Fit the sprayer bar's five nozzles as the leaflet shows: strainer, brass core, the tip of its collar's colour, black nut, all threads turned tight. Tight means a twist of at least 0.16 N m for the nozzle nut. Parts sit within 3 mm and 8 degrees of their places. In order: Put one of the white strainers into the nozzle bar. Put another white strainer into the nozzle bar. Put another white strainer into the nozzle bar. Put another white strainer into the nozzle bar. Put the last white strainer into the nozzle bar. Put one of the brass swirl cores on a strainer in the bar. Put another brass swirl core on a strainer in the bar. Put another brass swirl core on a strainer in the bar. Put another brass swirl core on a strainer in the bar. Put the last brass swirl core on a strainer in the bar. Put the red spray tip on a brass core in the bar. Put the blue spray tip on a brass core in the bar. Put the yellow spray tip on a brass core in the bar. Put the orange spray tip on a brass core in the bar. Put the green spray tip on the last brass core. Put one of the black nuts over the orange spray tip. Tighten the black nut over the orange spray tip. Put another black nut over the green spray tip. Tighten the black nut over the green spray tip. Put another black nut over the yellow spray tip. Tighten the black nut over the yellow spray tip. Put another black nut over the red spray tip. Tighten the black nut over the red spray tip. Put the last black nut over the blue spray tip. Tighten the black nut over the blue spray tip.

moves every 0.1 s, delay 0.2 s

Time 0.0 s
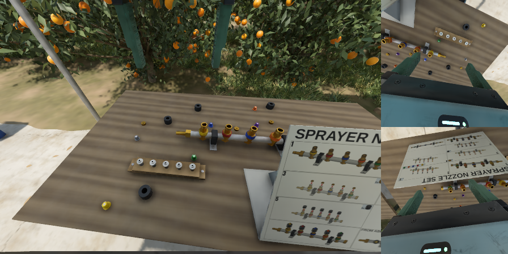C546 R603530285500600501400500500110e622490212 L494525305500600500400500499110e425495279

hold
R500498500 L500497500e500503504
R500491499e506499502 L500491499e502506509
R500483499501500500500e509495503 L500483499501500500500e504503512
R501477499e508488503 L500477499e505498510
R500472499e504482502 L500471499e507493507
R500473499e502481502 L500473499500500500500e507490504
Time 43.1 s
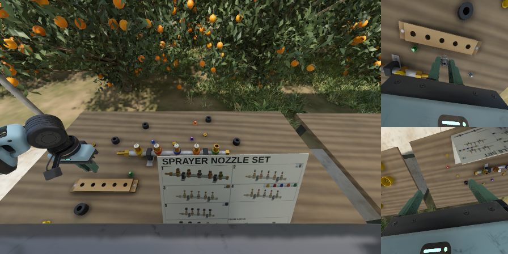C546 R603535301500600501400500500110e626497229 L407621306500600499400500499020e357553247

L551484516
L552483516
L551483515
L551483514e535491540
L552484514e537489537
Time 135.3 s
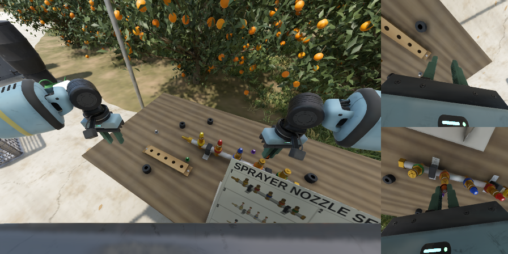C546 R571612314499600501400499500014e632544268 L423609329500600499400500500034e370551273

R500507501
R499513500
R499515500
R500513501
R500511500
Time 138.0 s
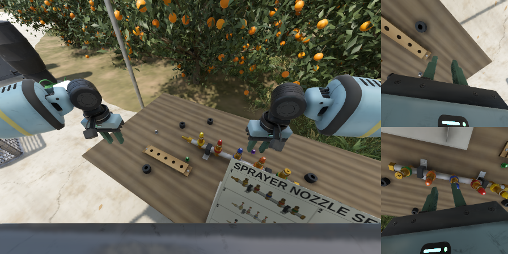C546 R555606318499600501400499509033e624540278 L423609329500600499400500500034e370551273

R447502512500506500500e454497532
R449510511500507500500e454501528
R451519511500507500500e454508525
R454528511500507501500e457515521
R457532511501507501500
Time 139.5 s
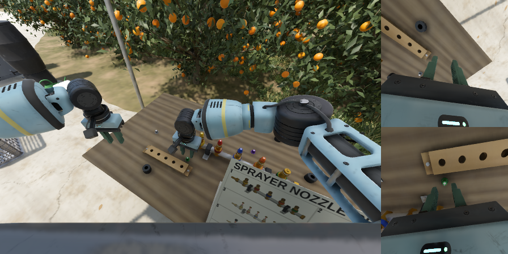C546 R494639331500600500408500539033e564558306 L423609329500600500400500500034e371551273

hold
hold
R500507500
R500514499
R500518499
R499516500
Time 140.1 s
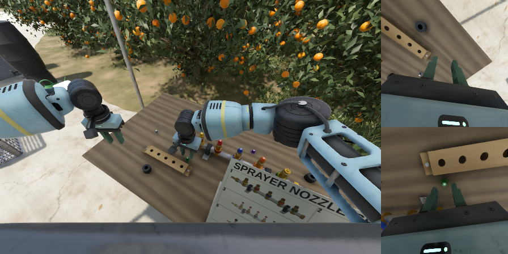C546 R494641331499600500408499539033e563559306 L423609329500600499400500500034e371551273

R499513500
R500509500
R500505500
R500502500
hold
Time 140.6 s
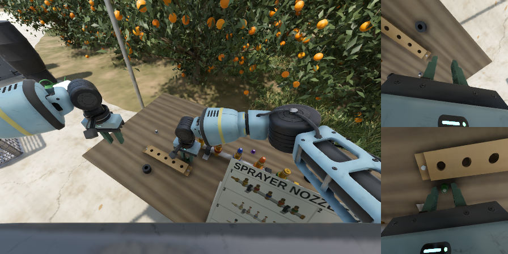C546 R494648331499600500408500539033e562564305 L423609329500600499400500500034e371551273

R500500500500500500467
hold
hold
hold
hold
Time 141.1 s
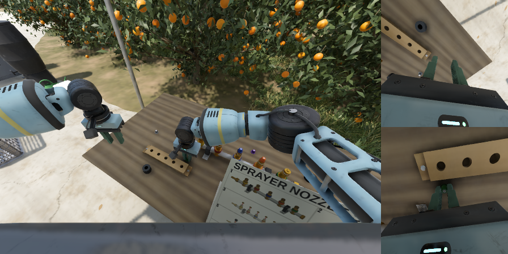C546 R494648331499600500408499539014e562564305 L423609329500600499400500500034e371551273

hold
R500493500
R501485500
R503474499500499500500e508481503
R506467498500497500500e512476503
R515461496500496500500e522474501
R524458493500496500500e531473498
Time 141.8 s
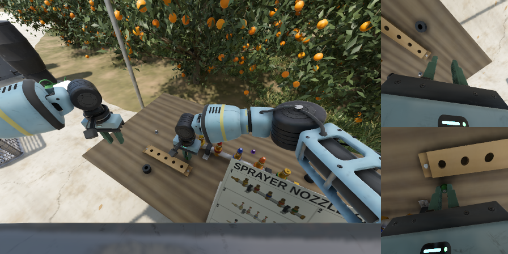C546 R495642331499600500408499539014e564560306 L423609329500600499400500500034e371551273

R532461490500495500500e537475495
R537466489500495500500e540477492
R539468489499495500500
R539468489499495500500
R539468488499495499500
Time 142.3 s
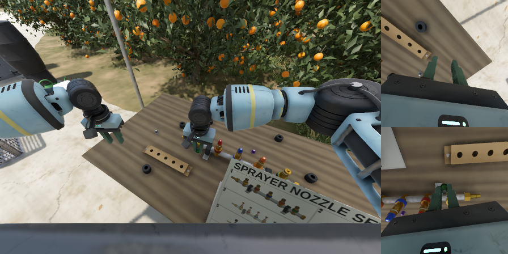C546 R508621327499600501405498531014e581546304 L423609329500600499400500500034e370551273

R540470488500495499500
R542477488500495500500e539486478
R545486486499495500500
R548493486499496500500
R550498486500496499500
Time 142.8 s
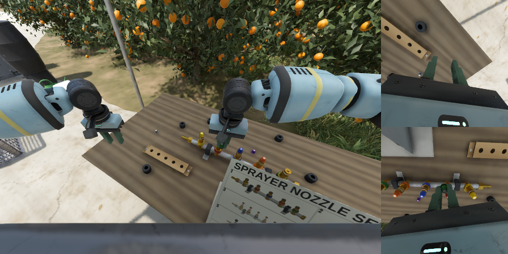C546 R530605321499600501402498522014e603537295 L423609329500600499400500500034e371551273

R550501486500495499500
R549502485500495500500e537504462
R549503485500495500500
R549504485500495500500
R550506485499495499500
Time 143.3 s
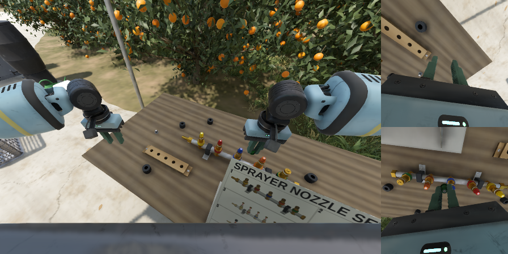C546 R556604313499600501401499513014e625539277 L423609329500600499400500500034e370551273

R548507486499495499500
R544509487500496500500
R539511489500496500500
R528514492500497500500
R516516496500498499500
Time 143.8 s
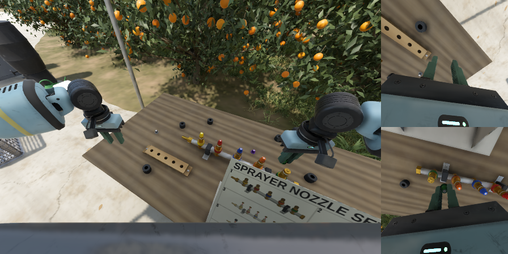C546 R582607306499600501400499504014e640545254 L423609329500600499400500500034e371551273

R507511499
R502504500
hold
hold
R499506502
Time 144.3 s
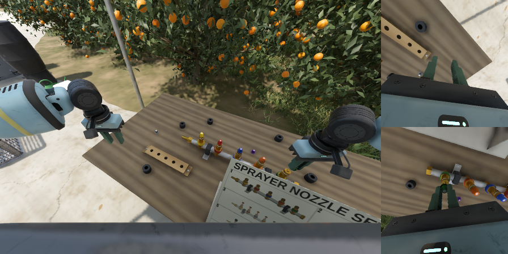C546 R591613304500600501400500501014e643548246 L423609329500600499400500500034e371551273

R498513503
R498515502
R499512500
R500509500
R501506500
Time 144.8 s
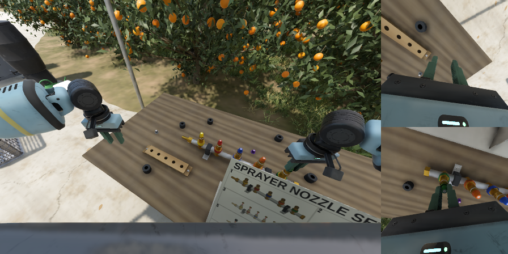C546 R590618304500600501400500501014e642549248 L423609329500600499400500500034e371551273

R500504500
hold
R500501500
hold
R500500500
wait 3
R500500500500500500536
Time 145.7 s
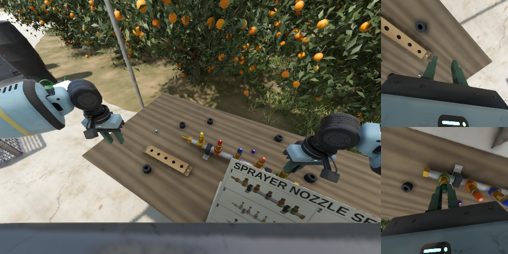C546 R590620304500600501400500501014e642550248 L423609329500600499400500500034e371551273

hold
hold
hold
hold
hold
hold
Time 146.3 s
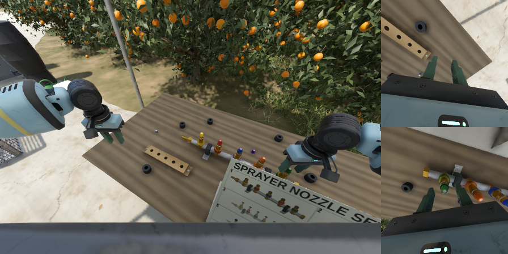C546 R590620304500600501400500501050e642550248 L423609329500600499400500500034e371551273

R500493500
R500484500500499500500
R504479507500494500500
R509480517500487500500
R516490529500481500500
R521503538500478500500
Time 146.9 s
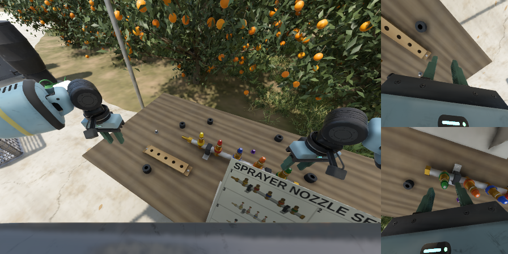C546 R591614306500600501400500497050e642549248 L423609329500600499400500500034e371551274

R523512542500476500500
R523515543500476500500e490499524
R523516543500476500500e488499526
R523517543501476500500
R524519542501475499500
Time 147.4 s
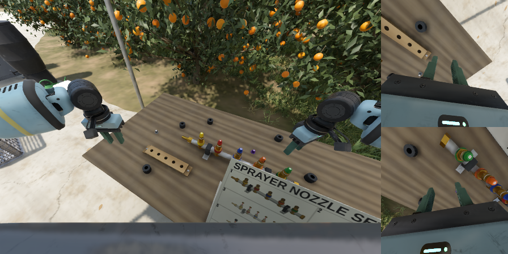C546 R601616325499600501409500458050e638548258 L423609329500600499400500500034e371551273

R524517542501475499500
R523517543501476500500
R522518542501476500500
R521519539501478499500
R518519534501480499500
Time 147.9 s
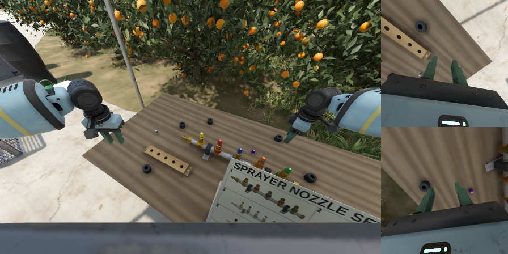C546 R614625348499600501436500423050e629552274 L423609329500600499400500500034e371551274

R513520525501483499500
R508520516501487499500
R504515508500492499500
hold
hold
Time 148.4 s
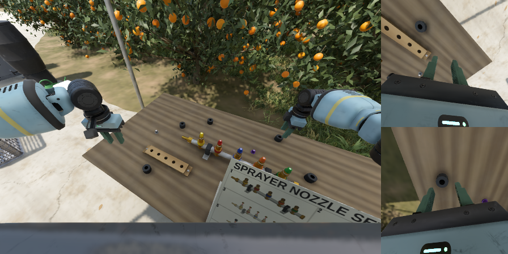C546 R622635363500600501466501406050e614560288 L423609329500600499400500500034e371551273

R501500500501500500500
hold
hold
R500505500
R501513500
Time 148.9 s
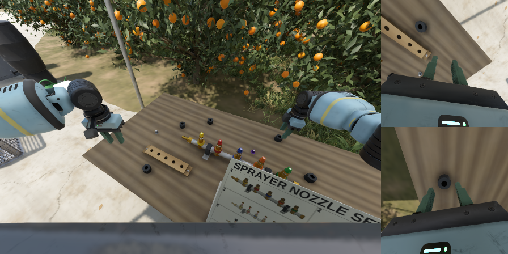C546 R623637364500600501469501405050e612562289 L423609329500600499400500500034e371551274

R501518500
R501519501
R500517500
R500514500
R500510500
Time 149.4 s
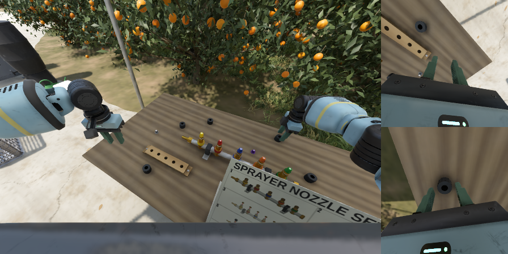C546 R623643364500600501469501405050e609566290 L423609329500600499400500500034e371551273

R500507501
R500504500
R500502500
hold
R500500500500500500460
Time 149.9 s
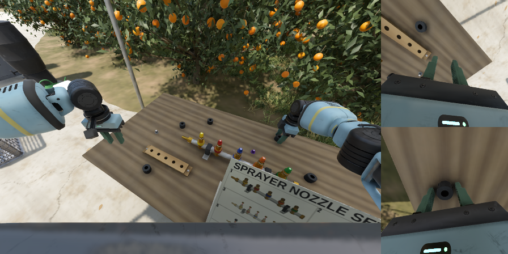C546 R623648364500600501469501405050e606569292 L423609329500600499400500500034e371551273

R500500500500500500460
R500499500500500500460
R500499500500500500490
R500500500500500500490
R500500500500500500490
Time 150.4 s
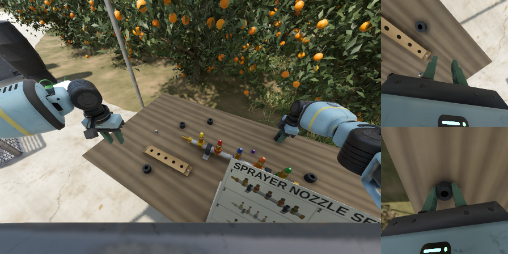C546 R623648364500600501469501405034e606569292 L423609329500600499400500500034e371551273

R500500500
hold
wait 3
R500494500
R499486499500498500500e509487498
R495477495500489500500e520478491
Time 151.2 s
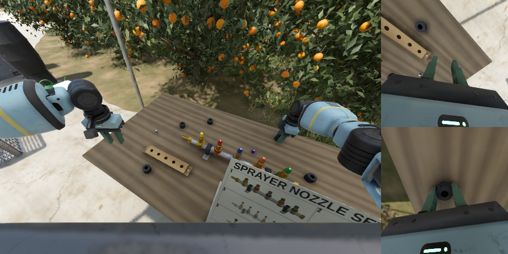C546 R623648364500600501469501405034e606569292 L423609329500600499400500500034e371551273

R489472489500478500500e529476485
R482473481499471500500e532477478
R475476476499468500500e529479476
R470477473500465500500e526482475
R468478471500463501500e521485478
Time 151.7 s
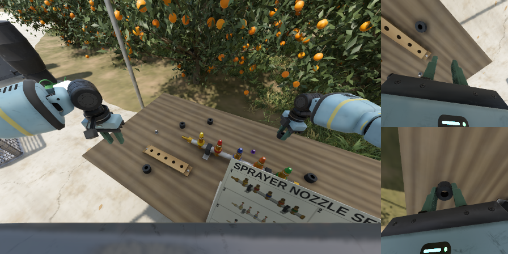C546 R617635358500600501502501400034e618559285 L423609329500600499400500500034e371551273

R467479470499463501500
R467479470499463500500
R467478470500462500500
R467478471500462500500
R467478471499463500500e506490491
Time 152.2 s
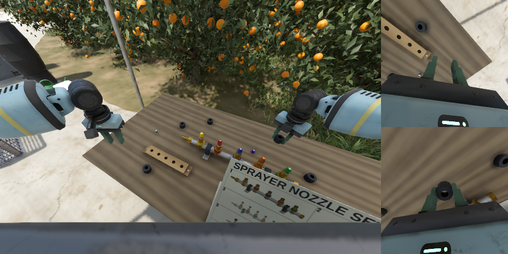C546 R600624343500600501565501424034e629551274 L423609329500600499400500500034e371551274

R467479470499463500500e504490494
R467480470499463501500e504491494
R467482469499463501500
R468486471500465500500
R470491473500469500500
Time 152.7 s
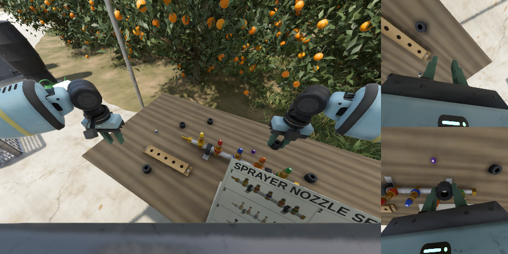C546 R583612326500600501599501483034e633546268 L423609329500600499400500500034e371551273

R478501480499474500500
R486510488499480500500
R494511494499489501500
R498505498500496501500
R500501500
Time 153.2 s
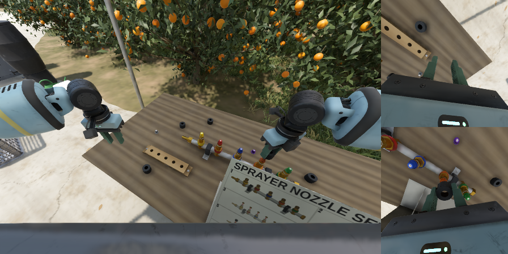C546 R571611315500600500595500531034e632546269 L423609329500600499400500500034e371551273

hold
hold
R500505501
R500510501
R500514501
R500516501e498502503
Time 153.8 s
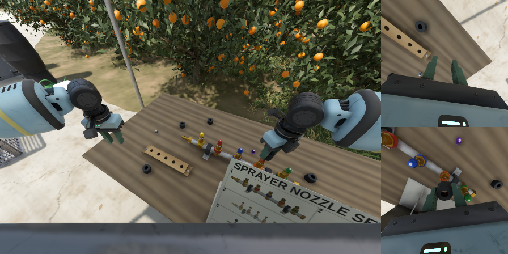C546 R571613315499600500595501533034e632547269 L423609329500600499400500500034e371551273

R500516500
R500514500
R500512500
R500510500
R500506500
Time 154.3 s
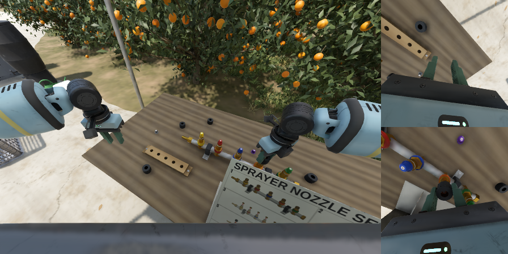C546 R571620315499600500595501533034e632549270 L423609329500600499400500500034e371551273

R500503500
hold
hold
R500501501500522500500
R500501501500543500500
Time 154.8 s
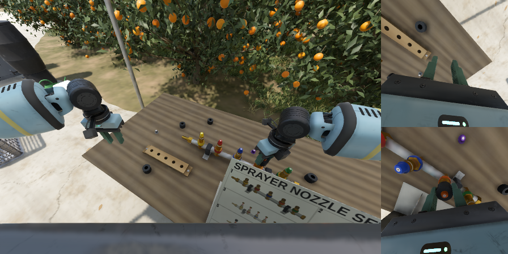C546 R571623315499600500595501533034e632550270 L423609329500600499400500500034e371551273

R500501500500552500500e499500500
R500501500500553500500
R500501500500553500500
R500501501500553500500
R499501501500553500500e499500502
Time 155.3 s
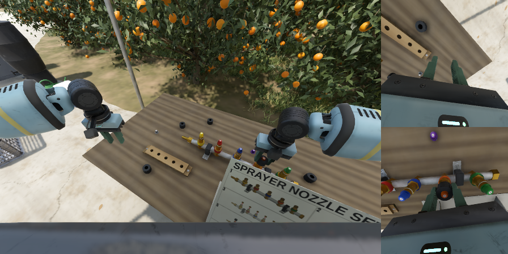C546 R571624316499600501590501456034e631551270 L423609329500600499400500500034e371551274

R499501501500553500500
R499501501500553500500
R499501501500553500500
R499501501500552500500e498500502
R499501502500552500500
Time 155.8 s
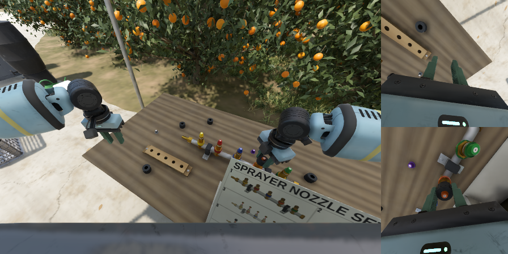C546 R571624315499600501523501403034e632552270 L423609329500600499400500500034e370551274

R499501502500553500500
R499501502500553500500
R499500503500553501500e499501501
R499500503500553501500
R499500503500553500500
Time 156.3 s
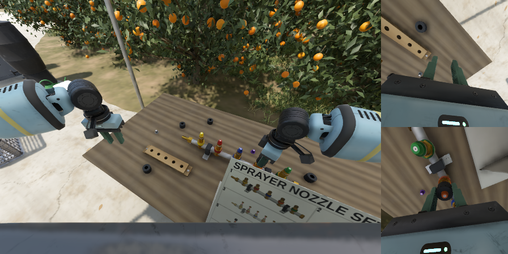C546 R571624315500600500426500433034e632553270 L423609329500600499400500500034e371551274

R499500503500553500500
R499500503501552500500e499501501
R500500503501552500500
R500500503501553500500e500499500
R500500503501553500500
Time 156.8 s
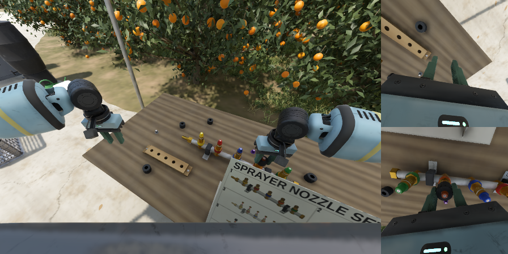C546 R570624315500600500403500523034e632554270 L423609329500600499400500500034e371551274

R501500503501553500500
R501500503501553500500
R501500503501553499500e499501501
R501500503500551499500
R501500502500544500500
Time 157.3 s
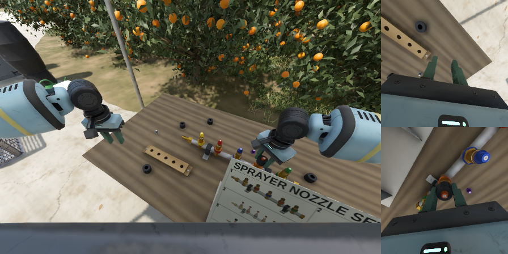C546 R570624315499600500465500594034e632555270 L423609329500600499400500500034e371551274

R501500502500534500500
R501500502500520500500
hold
hold
hold
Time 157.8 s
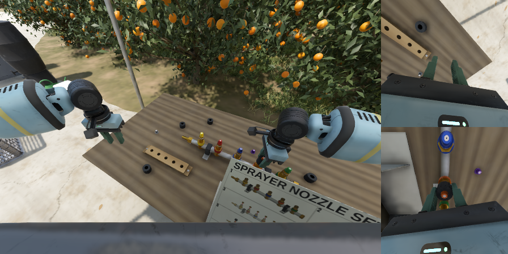C546 R570624315499600500525500597034e632556269 L423609329500600499400500500034e371551274

R500500500
hold
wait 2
R500500501500500500511
hold
hold
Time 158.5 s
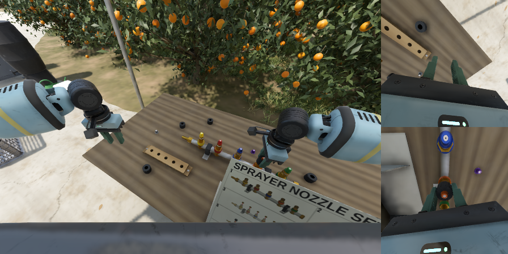C546 R570624315499600500525500597034e632556269 L423609329500600499400500500034e371551274

hold
R500500500500491500500
R501500500500470500500
R501500501500453500500
R501500501500446500500e500497501
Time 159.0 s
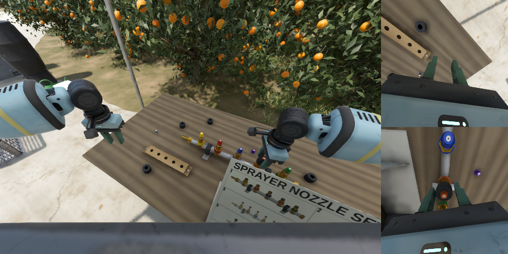C546 R570624315499600500515500599045e632556269 L423609329500600499400500500034e371551274

R500500500500445500500
R500500500500445500500
R500500500500445500500e500497500
R500500500500445500500
R500500500500445500500
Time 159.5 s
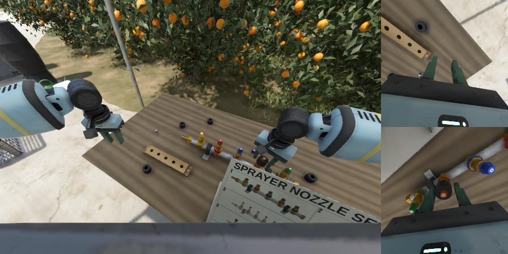C546 R571624315499600500425499566045e632555269 L423609329500600499400500500034e371551273

R500501499500445500500e500498500
R500500500500445500500
R500499500500445500500
R500501500500444500500e500498501
R500500500500445500500
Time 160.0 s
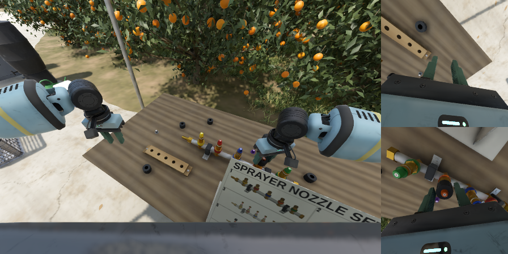C546 R571624316500600500404500471045e632554270 L423609329500600499400500500034e371551274

R500500500500445500500
R500499500500445500500e500497500
R500500500500445500500
R500500500500445500500
R500501500500445500500e499499501
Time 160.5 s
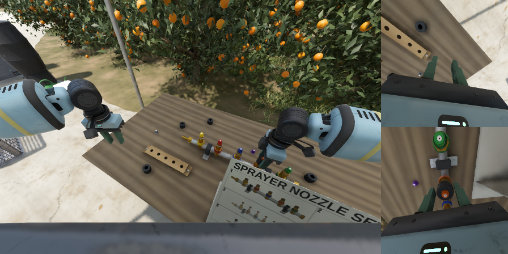C546 R571624315500600501475500403045e632553270 L423609329500600499400500500034e371551273

R500500500500444500500
R500499500500444500500
R500500500500445500500e499498501
R500500500500449500500
R500500500500457500500
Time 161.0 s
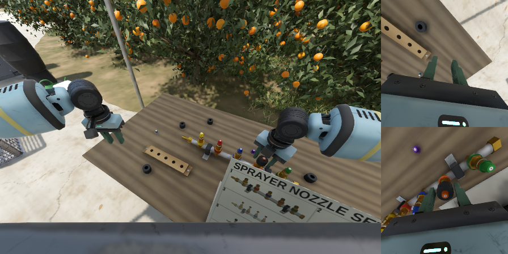C546 R571624315500600500570501428045e632553270 L423609329500600499400500500034e371551274

R500500500500469500500
R500500500500484500500
hold
hold
R500500500500500500479
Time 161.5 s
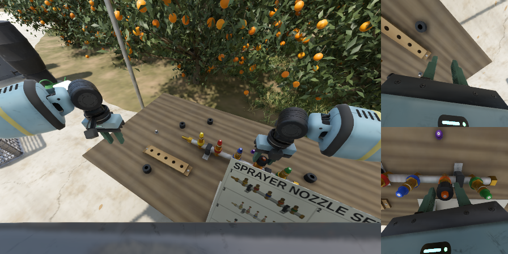C546 R571624316500600501597501477045e631552270 L423609329500600499400500500034e371551274

hold
hold
hold
R500500500500502500500
R500500500500519500500e500497500
R500500500500540500500
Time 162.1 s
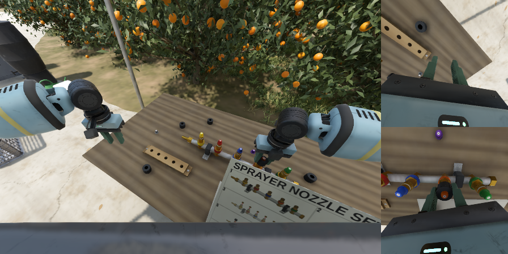C546 R571624315500600500597500478034e631552270 L423609329500600499400500500034e371551274

R499500501500552500500
R499500501500554500500
R499500501500555500500e501499500
R499500501500555500500
R499500501500555500500
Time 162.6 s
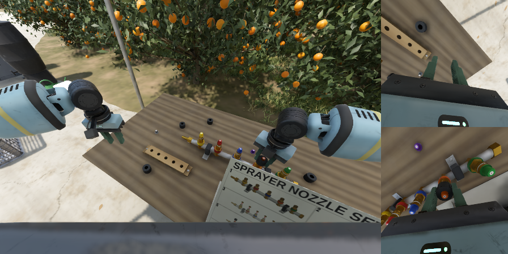C546 R571625316500600500561500421034e631553270 L423609329500600499400500500034e370551274

R499500501500555500500
R499500502500556500500e499500501
R499500502500556500500
R499500502500555500500
R499500503500555500500
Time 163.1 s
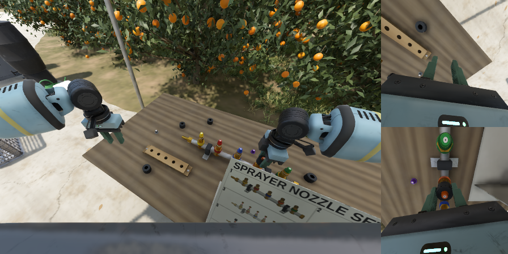C546 R571624315499600500464500407034e632553270 L423609329500600499400500500034e370551274

R499500503500555500500e499500501
R499500503501556500500
R499500503501556500500
R500500503500555500500
R500500503500555500500e500500501
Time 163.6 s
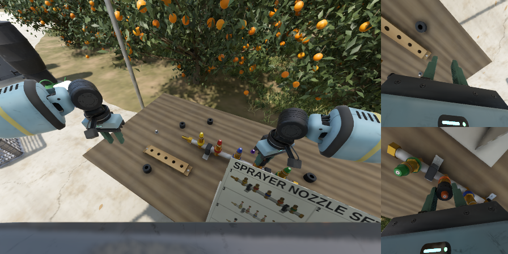C546 R571625315499600500404499471034e632554270 L423609330500600500400500500034e371551274

R500500503501556499500
R500500503501556499500
R501500503500555500500
R501500503500555500500e500500500
R501500502500555499500
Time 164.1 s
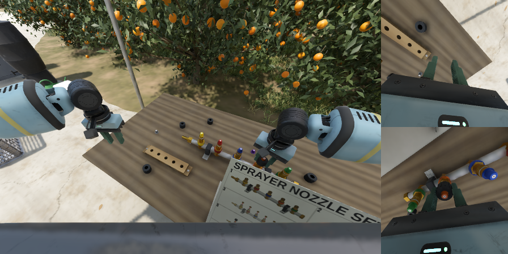C546 R570624315499600500433499574034e632555270 L423609329500600499400500500034e371551274

R501500502500548499500
R501500502500539499500
R501500502500524499500
hold
hold
